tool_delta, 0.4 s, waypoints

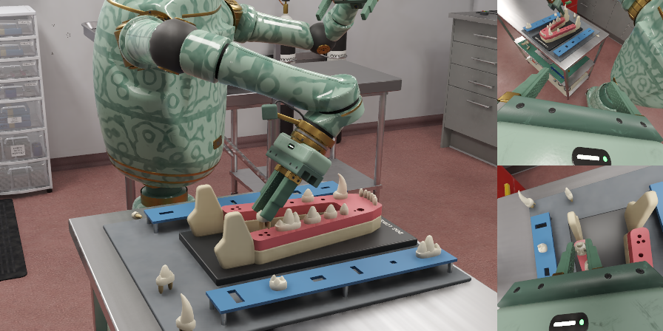R 28 420 1013, -55 80 -26, -41 1 91, 21. L 230 189 1705, -42 54 -73, -84 8 54, 110. Base. Camera 531, 0 32 95, 100 -1 0

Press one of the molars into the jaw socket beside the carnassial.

R500499502500500500479 L500500500
